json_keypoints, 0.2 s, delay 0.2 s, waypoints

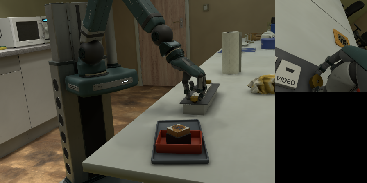R 582 105 59, 0 0 -100, 99 17 0, 9, tips 9 30 124, 22 65 126, 6 44 70. Base. Camera 1216 -565 318, -80 55 -24, 58 81 -8
{"arm": {"points": [582.4, 104.8, 179.1, 567.6, 102.5, 59.1, 596.4, 107.4, 59.0], "thumb": [9.0, 30.2, 124.4], "index": [21.5, 64.6, 125.6], "middle": [6.2, 44.0, 70.3]}, "base": [0.0, 0.0, 0.000]}

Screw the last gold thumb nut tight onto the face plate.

{"arm": {"points": [582.5, 104.6, 179.2, 566.8, 102.4, 59.3, 596.8, 107.6, 59.1], "thumb": [17.4, 26.8, 124.2], "index": [15.2, 68.3, 125.2], "middle": [6.3, 44.1, 70.5]}}
